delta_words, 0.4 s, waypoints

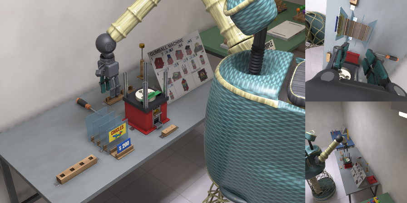R -193 932 1498, 2 100 0, -72 1 69, 50. Base. Camera 1191, 0 55 83, 100 0 0

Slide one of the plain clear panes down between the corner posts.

R left 65 down 81 near 8 tipleft 1 B500500500
